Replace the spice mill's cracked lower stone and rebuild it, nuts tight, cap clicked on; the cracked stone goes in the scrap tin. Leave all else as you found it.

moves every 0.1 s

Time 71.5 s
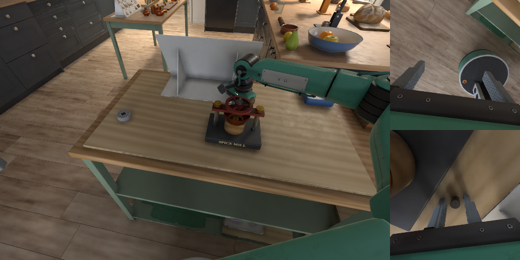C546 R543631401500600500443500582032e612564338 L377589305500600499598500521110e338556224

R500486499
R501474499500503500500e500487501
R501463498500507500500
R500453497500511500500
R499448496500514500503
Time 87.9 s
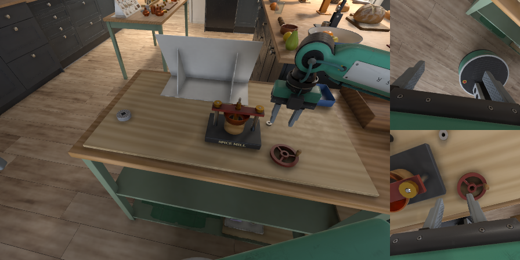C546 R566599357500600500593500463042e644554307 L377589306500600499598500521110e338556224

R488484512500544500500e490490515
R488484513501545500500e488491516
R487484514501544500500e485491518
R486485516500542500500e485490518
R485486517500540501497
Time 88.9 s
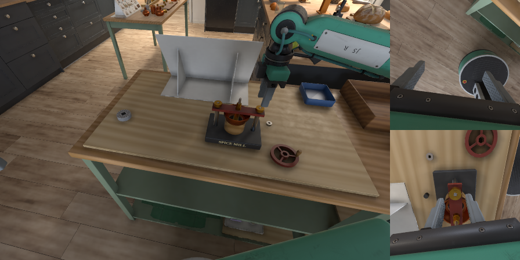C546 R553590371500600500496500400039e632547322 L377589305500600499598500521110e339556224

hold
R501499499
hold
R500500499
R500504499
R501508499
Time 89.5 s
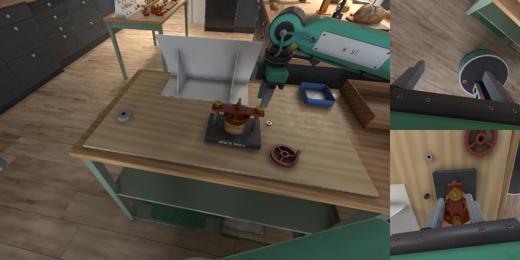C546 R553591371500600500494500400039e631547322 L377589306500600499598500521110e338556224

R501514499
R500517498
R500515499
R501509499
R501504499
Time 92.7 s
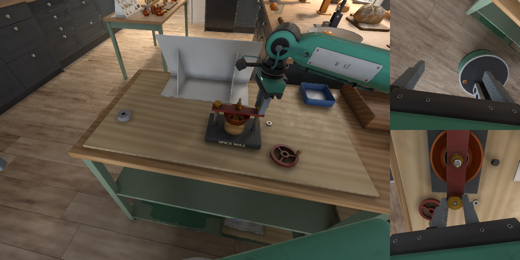C546 R553599371500600500486500599027e632553322 L377590305500600499598500521110e338556224

R501499499500446500500
R501499499500446499500
R501499500501446499500
R501499500500447500500
R501499500500446500500e499500501
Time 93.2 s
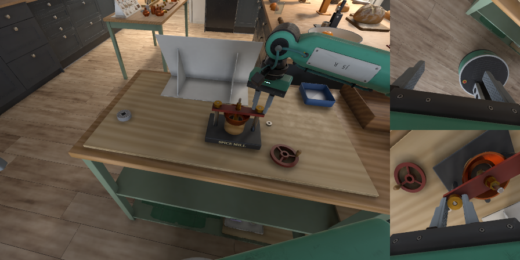C546 R553599371500600500410500544027e632554322 L377590306500600499598500521110e338556224

R501499500500446500500
R501499500500446500500
R501499500500446500500
R501499500500448500500e499499501
R501499500501458500500
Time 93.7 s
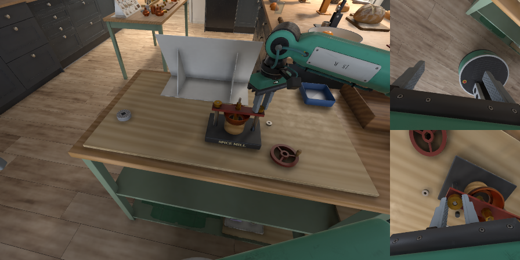C546 R553599371500600500413500451027e632554322 L377589306500600499598500521110e338556224

R501499500501469500500
R501499500500483500500
R501499499500494500500
hold
hold
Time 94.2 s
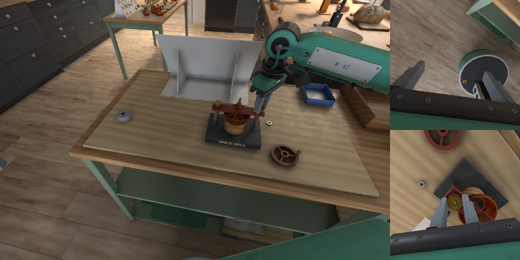C546 R553599371500600500425500434027e632554322 L377589306500600499598500521110e338556224

R501499500500512500517
R501499500500525500500
R500499499500539500500
R500500499500549500500e499498501
R500500499500553500500
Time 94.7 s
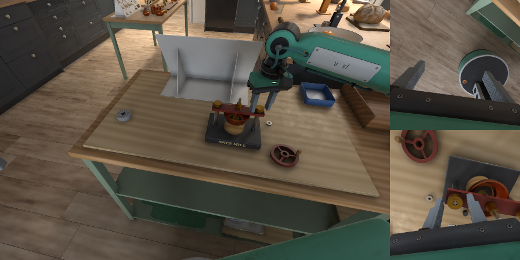C546 R553599371500600500401500490044e632554322 L377589306500600499598500521110e338556224

R501499499500554500500
R500499499501555500500e500497500
R500499499501556500500
R500499499500555501500
R501499499500555501500
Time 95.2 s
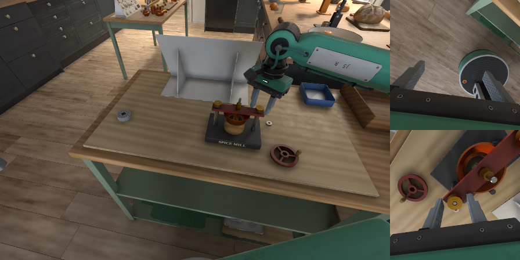C546 R553599371500600500438500578044e632553322 L377589306500600499598500521110e338556224

R501499499500555500500e500497500
R500499499500555500500
R500499499500555500500
R501499499500555500500
R501499499501555500500e500498500
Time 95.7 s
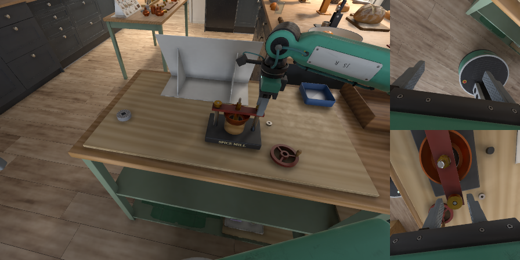C546 R553599371500600500533500595044e632553322 L377589306500600499598500521110e338556224

R500500499501555500500
R500499499500556500500
R500499499500555501500e498496501
R501499500500555501500
R501499499500555500500
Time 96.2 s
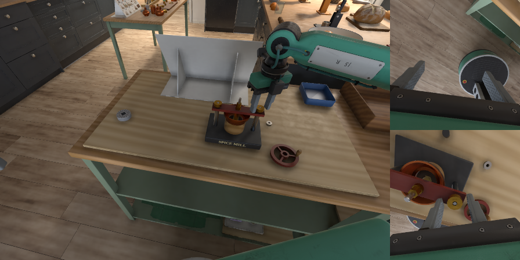C546 R553599371500600500595500532044e632551322 L377589305500600499598500521110e338556224

R501500499500555500500
R500500499500555500500
R500499499500555500500e500496500
R500499499500555500500
R500499499500555500500
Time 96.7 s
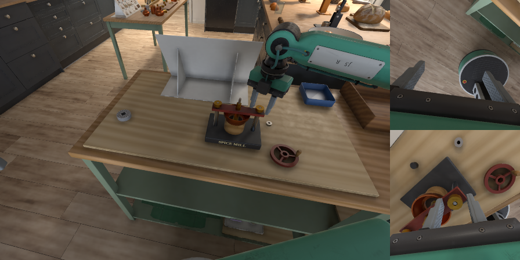C546 R553599371500600500571500430044e632550322 L377589306500600499598500521110e338556224

R501499499500553500500
R501499499500544500500
R501499499500530500460
R500499499500506500460e500497500
R500499499500483500463
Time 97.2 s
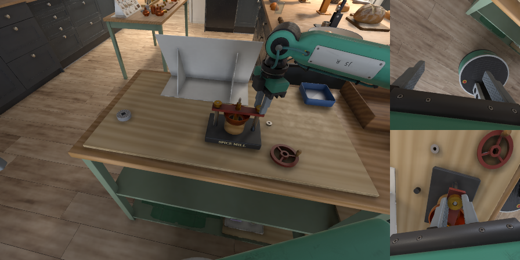C546 R553599371500600500530500405025e632550322 L377589305500600499598500521110e338556224

R500499499500463500500
R500499499500450500500
R500499499500445500500e498501502
R500499499500444500500
R500499499500444500500
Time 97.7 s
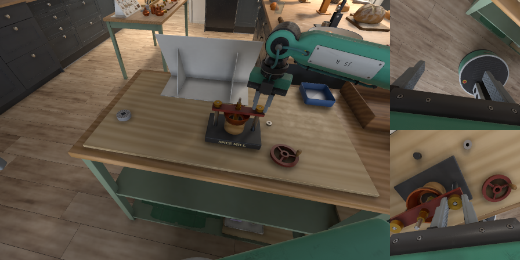C546 R553599371500600500594500466025e632551322 L377589305500600499598500521110e338556224

R500499499500444500500
R501499499500444500500e499500501
R501499499500444500500
R501499499500444500500
R501499499500444500500
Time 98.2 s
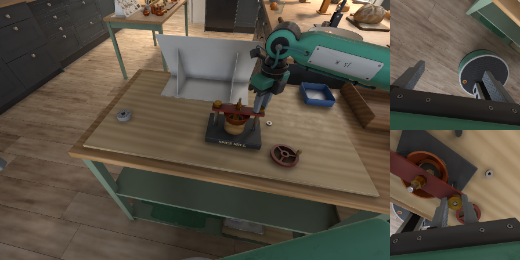C546 R553599371500600500578500562025e632552322 L377589305500600499598500521110e338556224

R501499499500444500500e499499501
R501499499500444500500
R501499499501445500500
R501499499501445500500
R501499499500444500500
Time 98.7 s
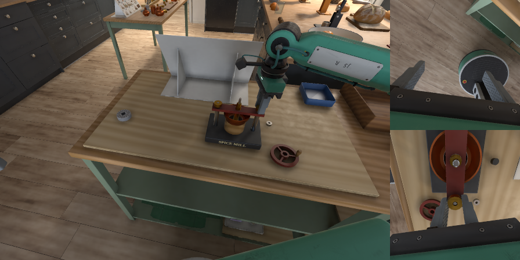C546 R553599371500600500488500599025e632553322 L377589305500600499598500521110e338556224

R501499499500444499500e498500502
R501499500501444500500
R501499500500444500500
R501499500500444500500e498500502
R501499500501444500500
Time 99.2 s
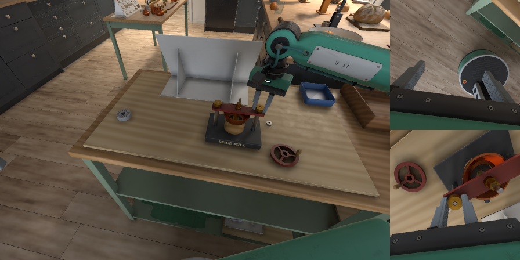C546 R553599371500600500409500542025e632553322 L377589306500600499598500521110e338556224

R501499500501444500500
R501499500500444500500
R501499500501444500500e499501501
R501499500501447500500
R501499500500456500500
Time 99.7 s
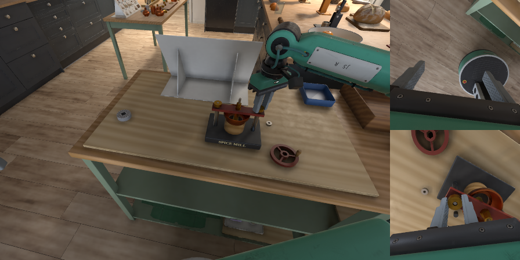C546 R553599371500600500415500447025e632554322 L377589306500600499598500521110e338556224

R501499500500467500500
R500499500501482500500
hold
hold
R500499500500512500519
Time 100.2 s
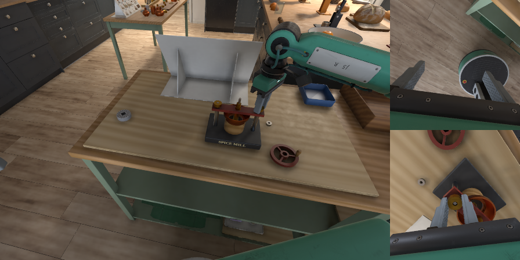C546 R553599371500600500429500429025e632555322 L377589306500600499598500521110e338556224

R500499500500525500500e500496500
R500499500501539500500
R501499499501550500500
R501499498500555500500
R501499499500555501500e500498500
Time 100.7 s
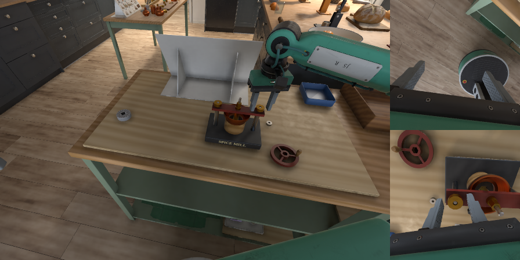C546 R553598371500600500400500504044e632554322 L377589306500600499598500521110e338556224

R500500499500555501500
R500499499500556500500
R500499499500556500500
R500499499500556500500e500497500
R501500499500556500500
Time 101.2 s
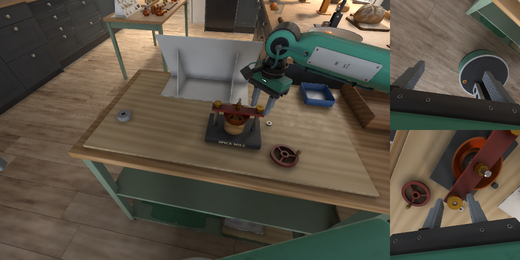C546 R553599371500600500443500582044e632553322 L377590305500600499598500521110e338556224

R501499499500555500500
R500499499500555500500
R500499499501556500500e500497500
R500500499501556500500
R501499499500556501500
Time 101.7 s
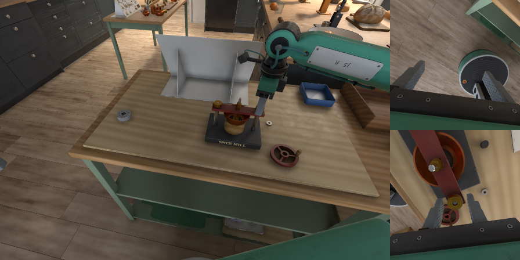C546 R553599371500600500549500587044e632552322 L377589306500600499598500521110e338556224

R501499499500556501500e498497501
R501499500500556500500
R500499499500555500500
R500499499500555500500
R501499499500556500500e500497500
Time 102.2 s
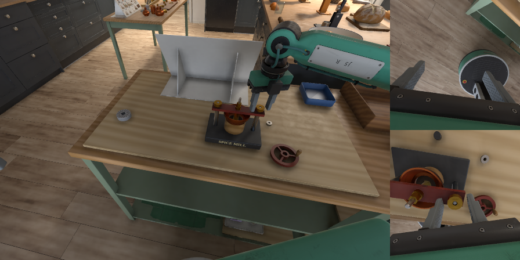C546 R553598371500600500599500515044e632551322 L377589306500600499598500521110e338556224

R501500499500556500500
R500499499500556500500
R500499499500556500500
R500499499500555500500e500496500
R501500499500554500500
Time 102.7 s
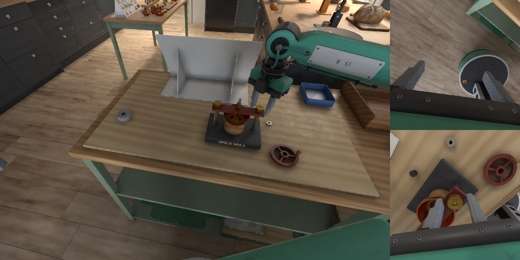C546 R553599371500600500564500424044e632550322 L377589306500600499598500521110e338556224

R501499499500545500500
R500500499500530500460
R500499499500506500460
R500499499500483500460
R501499499500463500500
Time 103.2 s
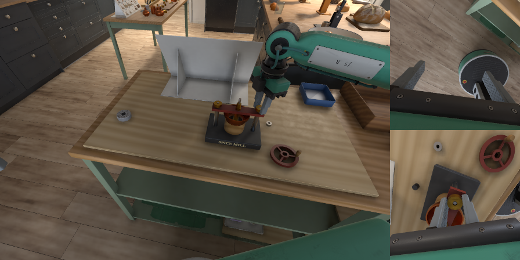C546 R553599371500600500536500407027e632550322 L377590305500600499598500521110e338556224

R501499499500450500500e499501501
R501499499500445500500
R501499499500444500500
R501499499500444500500e499500501
R501499499500445500500
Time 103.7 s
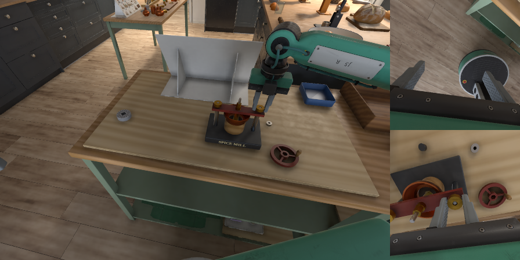C546 R553599371500600500599500486027e632551322 L377589305500600499598500521110e338556224

R501499499500444500500
R501499499500444500500
R501499499501444500500e499501501
R501499499501445500500
R501499499500444500500
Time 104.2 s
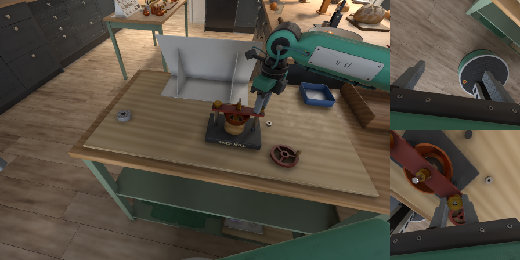C546 R553599371500600500572500570027e632552322 L377590306500600499598500521110e338556224

R501499499500444499500
R501499499500444500500e499499501
R501499499500444500500
R501499499501444500500
R501499499500444500500
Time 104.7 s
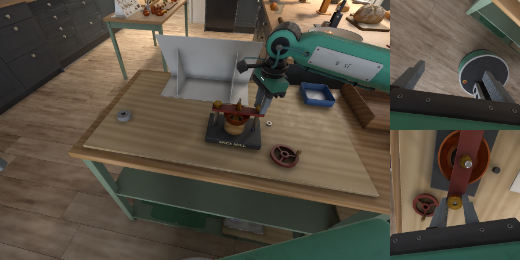C546 R553599371500600500468500595027e632553322 L377590305500600499598500521110e338556224

R501499499500444500500
R501499499501444500500e500499500
R501499499501445500500
R501499499500444500500
R501499499500444500500
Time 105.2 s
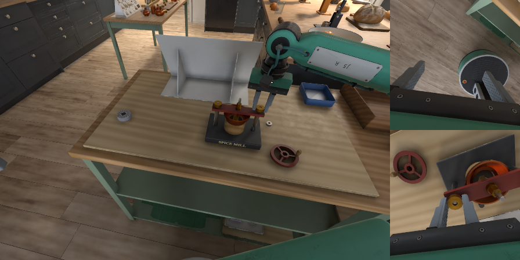C546 R553599371500600500402500522027e632554322 L377590305500600499598500521110e338556224

R501499499500444500500
R501499499500444500500e499500501
R501499499500446500500
R501499499500456500500
R501499499500468500500
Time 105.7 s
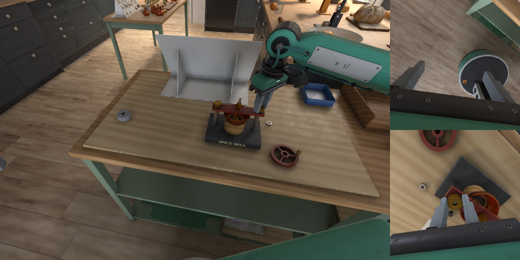C546 R553598371500600500422500437027e632554322 L377589305500600499598500521110e338556224

R501499499500482500500
hold
hold
hold
R501499499500511500517
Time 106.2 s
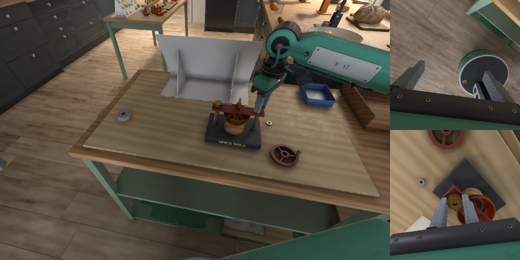C546 R553599371500600500428500430027e632555322 L377589305500600499598500521110e338556224

R501499499500525500500e500496500
R501499499500539500500
R500499499500549500500
R500500499500554500500
R500499499500556500500
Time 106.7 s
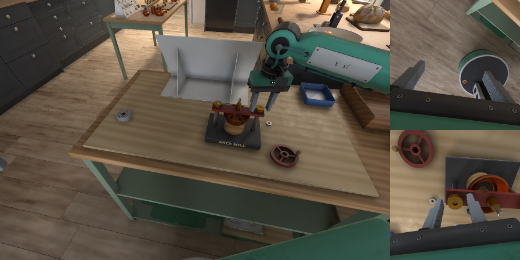C546 R553599371500600500400500503044e632554322 L377590306500600499598500521110e338556224

R500499499500556500500e500497500
R500499499500556500500
R501499499500556500500
R501499499500556500500
R501500500501556500500e500497500
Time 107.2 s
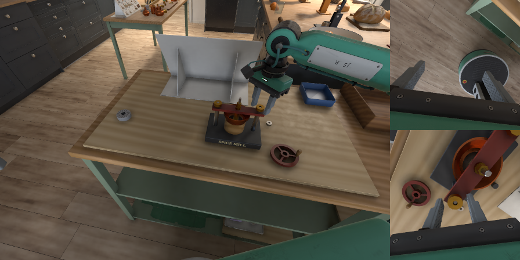C546 R553598371500600500451500587044e632553322 L377589306500600499598500521110e338556224

R500499500501556500500
R500499499500556501500
R500499499500556501500
R501500499500556500500e500498500
R501500499500555500500
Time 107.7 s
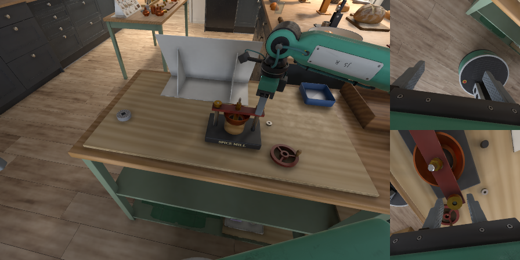C546 R553599371500600500549500587044e632552322 L377589305500600499598500521110e338556224

R500499499500555500500
R500499499500556500500e500496500
R500499499500556500500
R501499499500556500500
R501499499500556500500
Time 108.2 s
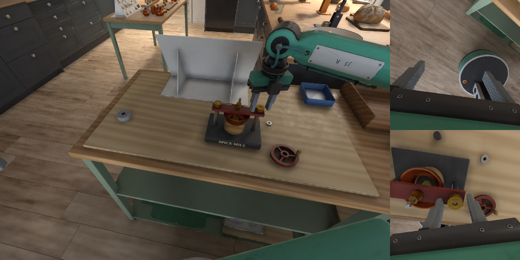C546 R553599371500600500600500504044e632551322 L377589306500600499598500521110e338556224

R501499499500556500500
R500499499500556500500e500496500
R500499499500555500500
R500499499500555500500
R500500499500554500500
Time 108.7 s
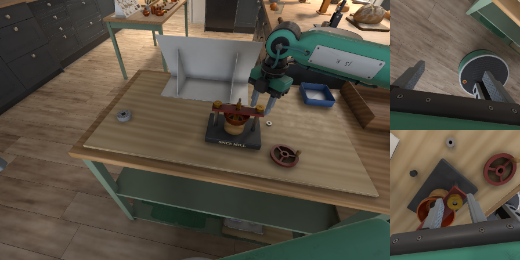C546 R553599371500600500564500423044e632550322 L377590306500600499598500521110e338556224

R501499499500544500500
R501499499500530500460e499495500
R500499499500507500460
R500499499500483500469
R500499499500462500500
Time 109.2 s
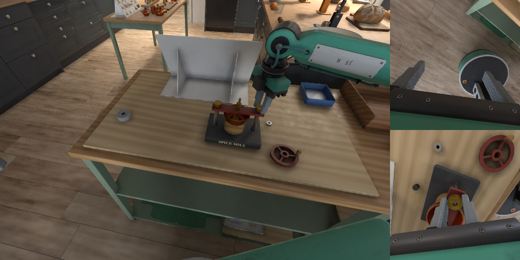C546 R553599371500600500535500406026e632549321 L377589305500600499598500521110e338556224

R500499499500450500500
R500499499500445500500
R500499499500444500500
R500499499500444500500e499499501
R500499499500445500500
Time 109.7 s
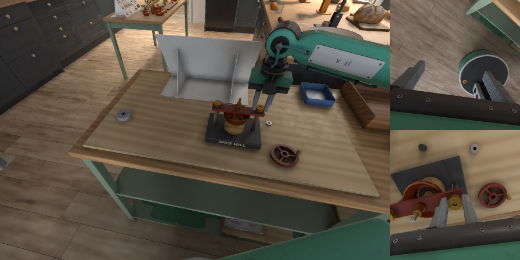C546 R553598371500600500597500476026e632551322 L377589305500600499598500521110e338556224

R501499499500444500500
R501499499500444500500
R501499499500444500500
R501499499500444500500e499499501
R501499499501445500500
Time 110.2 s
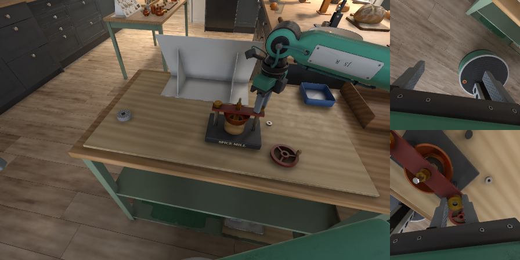C546 R553599371500600500564500577026e632552322 L377589306500600499598500521110e338556224

R501499499501444500500
R501499499500444500500
R501499499500444499500
R501499499500444499500e498499502
R501499499500445500500
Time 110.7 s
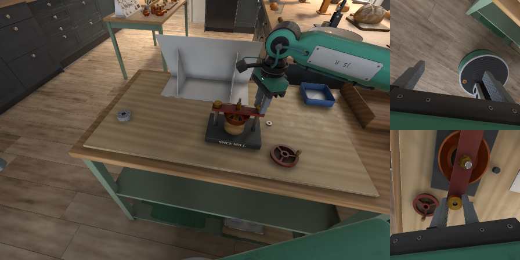C546 R553598371500600500468500595026e632553322 L377589305500600499598500521110e338556224

R501499499500445500500
R501499500500444500500
R501499500500444500500e499499501
R501499500501444500500
R501499499501444500500
